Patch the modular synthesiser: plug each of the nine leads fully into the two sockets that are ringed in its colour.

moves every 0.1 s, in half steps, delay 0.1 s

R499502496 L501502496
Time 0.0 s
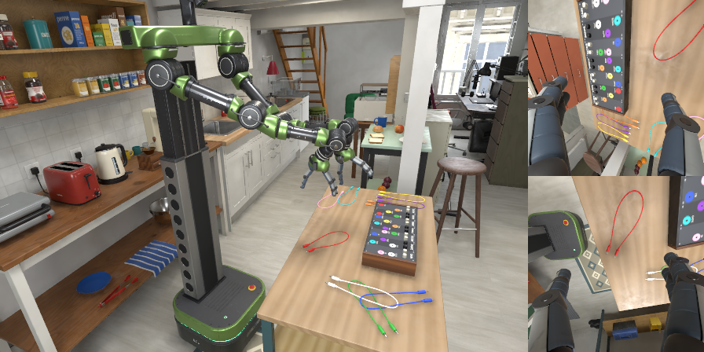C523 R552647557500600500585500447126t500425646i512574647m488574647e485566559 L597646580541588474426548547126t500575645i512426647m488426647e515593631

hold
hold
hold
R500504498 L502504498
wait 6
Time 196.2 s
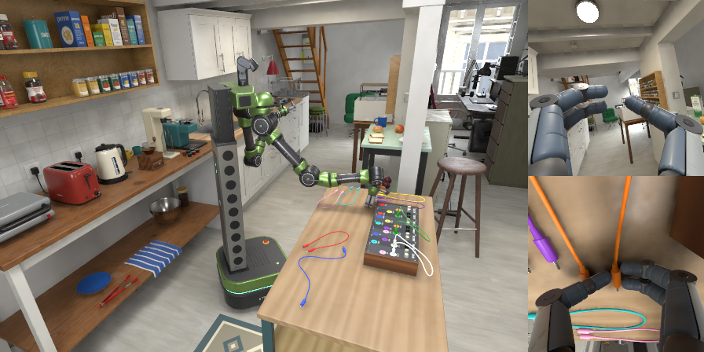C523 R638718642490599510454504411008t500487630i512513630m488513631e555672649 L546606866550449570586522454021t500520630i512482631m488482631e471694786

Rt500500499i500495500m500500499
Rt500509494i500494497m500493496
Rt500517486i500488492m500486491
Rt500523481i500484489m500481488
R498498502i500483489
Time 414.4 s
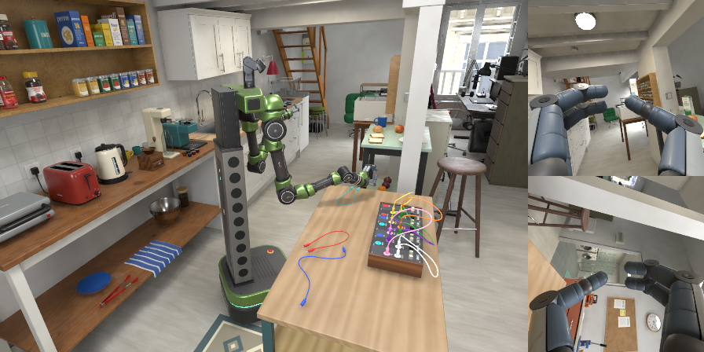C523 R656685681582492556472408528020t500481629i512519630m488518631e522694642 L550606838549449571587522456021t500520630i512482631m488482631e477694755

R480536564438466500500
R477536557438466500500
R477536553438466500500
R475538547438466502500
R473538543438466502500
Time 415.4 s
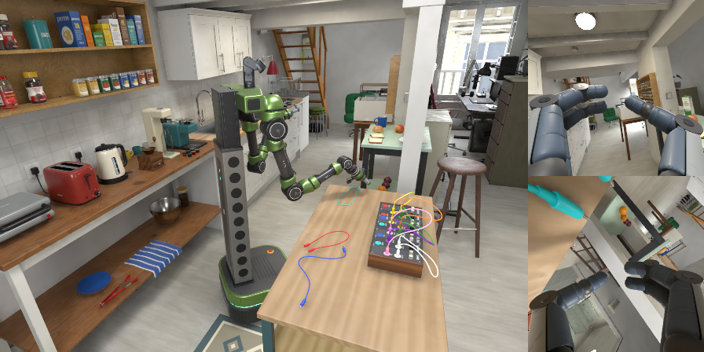C523 R645701701549553569448455572020t500481629i512519630m488518631e530692648 L550606838549449571587522456021t500520630i512482631m488482631e477694755

R464526507440464506500
R462522503440466508500
R460518499438466508500
R460512493438466510500
R460508489440466512500
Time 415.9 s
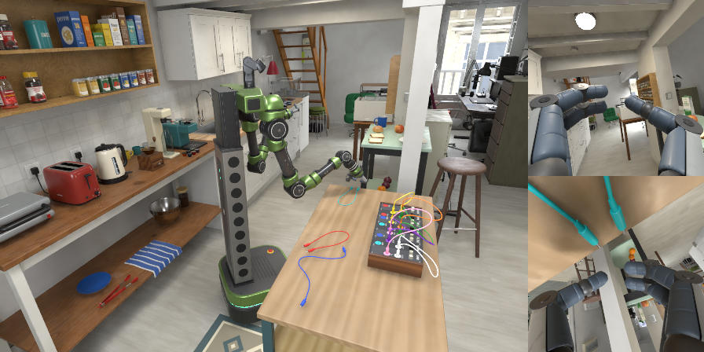C523 R637706701531582549431483571020t500481629i512519630m488518631e534690653 L550606838549449571587522456021t500520630i512482631m488482631e477694755

R458506485440466512500
R458504483442468515500
R460506483446472515500
R464508483454476513500
R474520487468482509500
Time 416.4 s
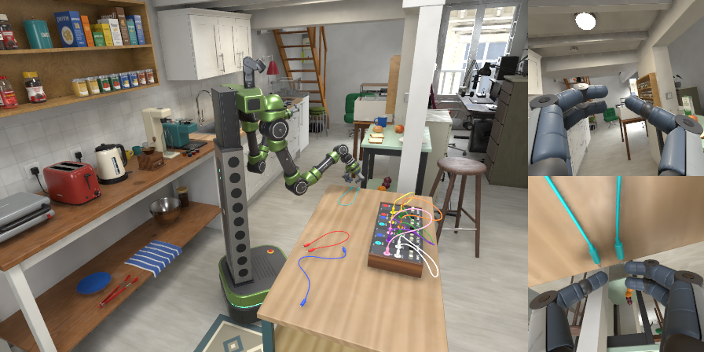C523 R629708698515597518418502558020t500481629i512519630m488518631e537688658 L550606838549449571587522456021t500520630i512482631m488482631e477694755

R484534492480488505500
R492532494
hold
R498506498500500500500
hold
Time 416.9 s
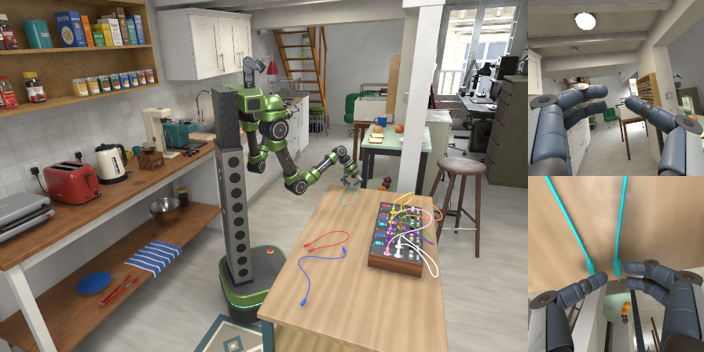C523 R627713697511599510415505553020t500481629i512519630m488518631e536689658 L550606838549449571587522456021t500520630i512482631m488482631e477694755

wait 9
R500506498
R500510498
R500514498
R500514498
R500514498
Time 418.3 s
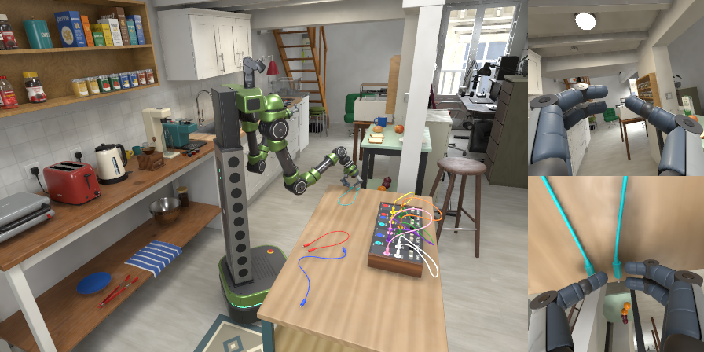C523 R627714697511599510415504553020t500481629i512519630m488518631e535689658 L550606838549449571587522456021t500520630i512482631m488482631e477694755

R498514498
R498514498
R498514498
R500514498
R498514498
